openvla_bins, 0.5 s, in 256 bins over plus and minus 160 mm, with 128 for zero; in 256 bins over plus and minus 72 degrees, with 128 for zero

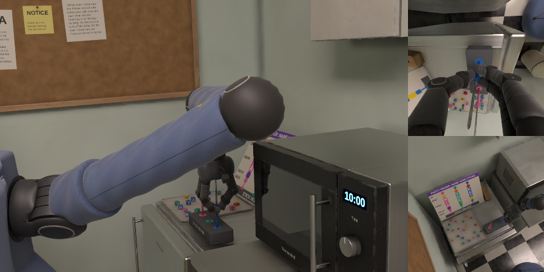R 42 213 1483, 5 88 47, -95 18 -24, 2, tips 0 -13 176, 15 7 176, -15 14 179. Base. Camera 597, -5 -98 -18

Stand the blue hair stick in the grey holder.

128 129 128 128 128 128 20 128 121 129 128 133 128 128 137 130 128 128 128
